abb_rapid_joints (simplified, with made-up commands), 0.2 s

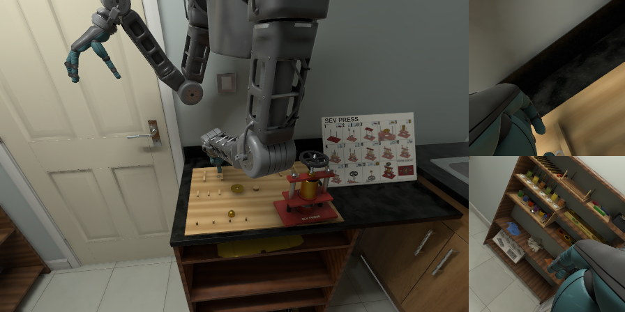R joints 10 11 -9 144 7 -115 16, 412 -206 1342, 0 0 -100, 100 0 0, 96, tips 15 -12 123, 21 106 124, 4 106 125, -13 107 122. L joints 2 3 -85 78 20 -41 -29, 47 -190 916, 0 1 -100, 24 97 1, 15, tips 18 -26 106, 17 -68 107, 6 -43 74, -10 -40 67. Torso joints 685. Base. Camera 250 593 1465, -28 -81 -51, -94 34 -2
T_ROB_R: MoveAbsJ [9.6,11.5,-8.8,143.8,6.5,-114.8,15.9], v10, fine, tool0;
T_ROB_R: g_MoveTo 96.0;
T_ROB_R: Set_thumb [14.9,-12.0,123.1];
T_ROB_R: Set_index [21.1,105.6,124.2];
T_ROB_R: Set_middle [3.9,106.3,125.3];
T_ROB_R: Set_ring [-12.5,106.7,121.6];
T_ROB_L: MoveAbsJ [2.0,3.4,-85.2,78.1,19.6,-41.1,-28.8], v10, fine, tool0;
T_ROB_L: g_MoveTo 14.5;
T_ROB_L: Set_thumb [17.6,-25.9,105.9];
T_ROB_L: Set_index [17.3,-67.7,107.3];
T_ROB_L: Set_middle [6.1,-43.2,74.3];
T_ROB_L: Set_ring [-9.9,-40.2,66.5];
Set_torso [685.0];
Set_base [0.0,0.0,0.0];

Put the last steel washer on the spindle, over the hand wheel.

T_ROB_R: MoveAbsJ [9.6,11.4,-8.8,143.8,6.6,-114.8,15.9], v10, fine, tool0;
T_ROB_L: MoveAbsJ [3.3,0.8,-85.6,73.1,22.2,-39.1,-30.9], v100, fine, tool0;
T_ROB_L: Set_index [17.3,-67.9,107.4];
T_ROB_L: Set_middle [6.7,-43.3,74.0];
T_ROB_L: Set_ring [-10.0,-40.7,65.9];
Set_base [-0.1,0.0,0.0];
